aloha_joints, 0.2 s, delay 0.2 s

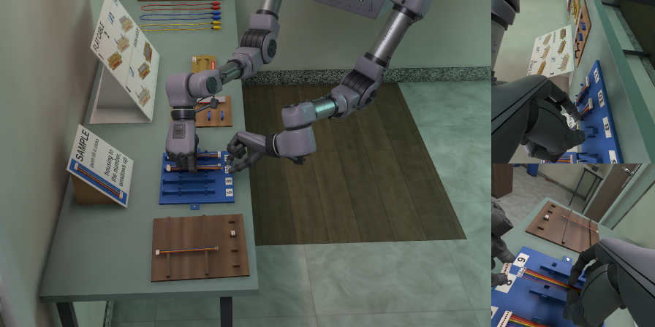R joints 43 -14 58 10 -71 -21, 674 -67 55, -9 11 -99, 87 49 -2, 1, tips 15 34 109, 22 55 110, 5 44 65, -12 42 57, -28 39 52. L joints 28 -10 80 52 -84 -120, 607 7 63, 60 -44 -67, 43 88 -18, 5, tips 15 -33 125, 22 -61 125, 5 -44 64, -12 -42 58, -28 -40 52. Torso joints 437. Base. Camera 1658 853 1146, -62 -47 -62, -61 79 1
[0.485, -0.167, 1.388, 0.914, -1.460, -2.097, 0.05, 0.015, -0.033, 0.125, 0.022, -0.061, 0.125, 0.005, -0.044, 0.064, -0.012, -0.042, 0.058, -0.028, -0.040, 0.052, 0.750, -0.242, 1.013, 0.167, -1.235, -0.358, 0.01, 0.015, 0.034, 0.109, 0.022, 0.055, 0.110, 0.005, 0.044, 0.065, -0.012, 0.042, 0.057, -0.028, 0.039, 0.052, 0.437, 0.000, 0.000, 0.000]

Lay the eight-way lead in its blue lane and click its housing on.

[0.497, -0.163, 1.338, 0.929, -1.446, -2.124, 0.00, 0.016, -0.040, 0.123, 0.021, -0.054, 0.123, 0.005, -0.044, 0.064, -0.012, -0.042, 0.058, -0.027, -0.040, 0.052, 0.762, -0.228, 0.922, 0.195, -1.163, -0.391, 0.00, 0.016, 0.039, 0.107, 0.022, 0.050, 0.108, 0.005, 0.044, 0.064, -0.012, 0.042, 0.057, -0.027, 0.039, 0.052, 0.437, 0.000, 0.000, 0.000]
